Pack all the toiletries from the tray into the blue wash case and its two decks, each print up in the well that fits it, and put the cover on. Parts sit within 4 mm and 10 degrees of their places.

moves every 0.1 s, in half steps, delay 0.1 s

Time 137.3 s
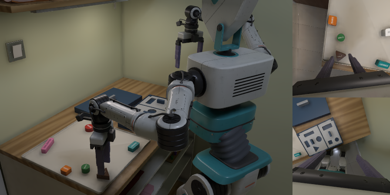C525 R557610588500600500586500551128e628555610 L462670455500600500517500598060e518597405

L500502500
L501510502
L503522500
L501526502500502500500
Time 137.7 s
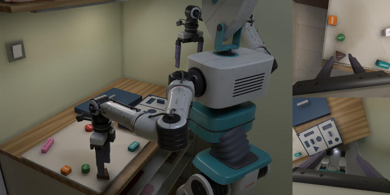C525 R557610588500600500586500551128e628554610 L462671455500600500517500598060e518597405

L500524500
L500518500
L500510500
hold
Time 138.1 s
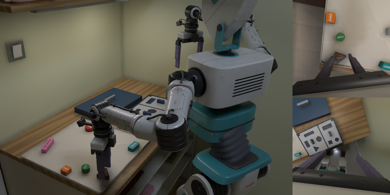C525 R557610588500600500586500551128e628554610 L463676456500600500518500598060e518597406

hold
hold
L500500500500500500481
hold
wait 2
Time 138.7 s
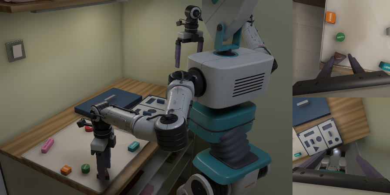C525 R557610588500600500586500551128e628554610 L463677456500600500518500598047e518597406

hold
hold
L500500500500500500495
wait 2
L500488500500500500504e504504499
L500470503e506504498
L500448513500502500500
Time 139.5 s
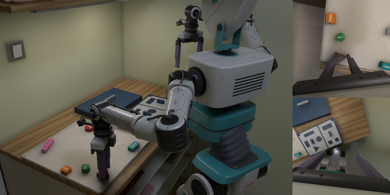C525 R557610588500600500586500551128e628554610 L463673456500600500518500598045e518598405

L500432530500506500500
L503432556500508500500
L506444579499508498500e429494517
L510460594499506498500e416500525
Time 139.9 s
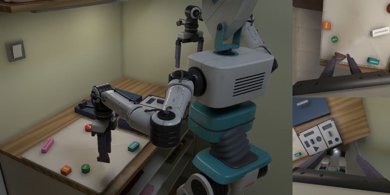C525 R557610588500600500586500551128e628554610 L463659467499600500523500597045e509595408

L514474600502506499500e410500537
L518482602502508499500e409496540
L523490601500508500500e406498552
L532496599500508500500
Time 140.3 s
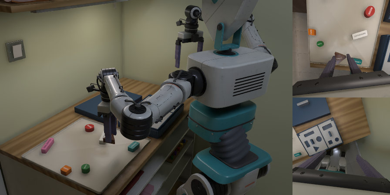C525 R557610588500600500586500551128e628554610 L468655490500600499528501596045e488595418

L538498597503508500500
L544500595503508500500
L547500593502508499500
L554500590502508499500
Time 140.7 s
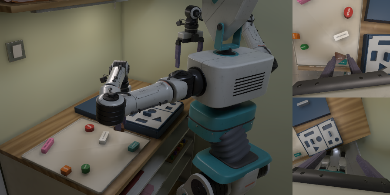C525 R557610588500600500586500551128e628554610 L476655508499600500534501594045e474594431

L561500585502508499500
L565500581502508499500
L568500578502508499500
Re500500500 L574500572502506499500e469494623
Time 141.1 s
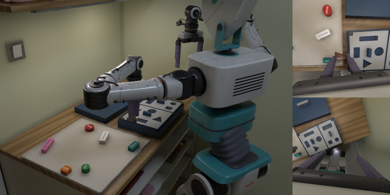C525 R557610588500600500586500551128e628554610 L492655529499600500540501592045e457594463

L578500568502506499500e482490628
L582500563502508499500e495496630
L584502559502508499500e505500628
L575510551502506499500e513502609
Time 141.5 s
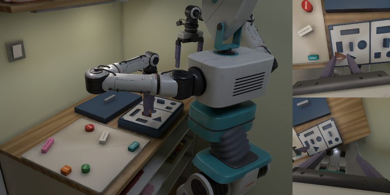C525 R557610588500600500586500551128e628553610 L510655543499600500545500589045e456593492

L561522536502506499500e517508583
L536528520e512512544
L512526506
L500514500
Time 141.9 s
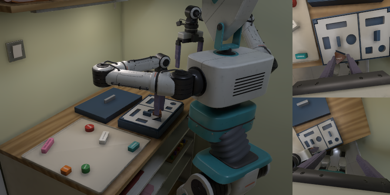C525 R557610589500600500586500551128e628554610 L519660548499600500547500588045e458594504

hold
hold
hold
L500508500497502500500
L500514500
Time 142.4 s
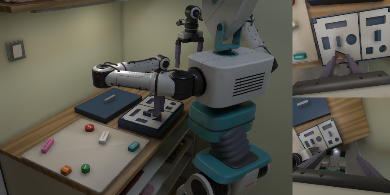C525 R557610588500600500586500551128e628554610 L519661548500600500547500588045e458595504

L500518500
L500518500
L500516500
L500516500
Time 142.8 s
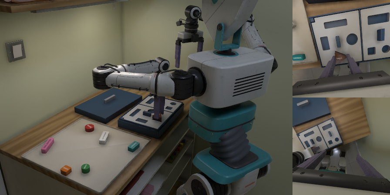C525 R557610588500600500586500551128e628554610 L519664548500600499548501588045e458597504

L500514500
L500510500
hold
hold
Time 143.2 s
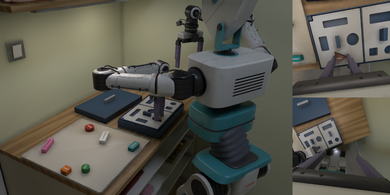C525 R557610588500600500586500551128e628554610 L519667548500600499548501588045e458599504

hold
hold
L500502500500500500514
hold
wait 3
